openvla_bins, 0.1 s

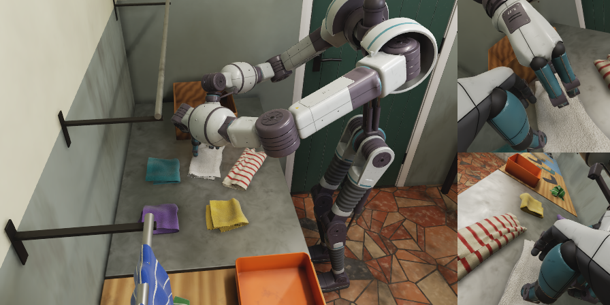R -53 -56 1749, 1 79 61, -9 61 -79, 63, tips 21 16 153, 29 99 154, 6 100 155. L -141 -26 1717, 1 80 60, 0 60 -80, 63, tips 21 -16 153, 29 -99 154, 6 -100 155. Base. Camera 1913, -1 -80 -60

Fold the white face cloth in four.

128 134 129 127 128 129 135 128 128 128 128 128 128 128 128 128 127 128 134 128 130 130 135 128 128 128 128 128 128 128 128 128 128 128 128
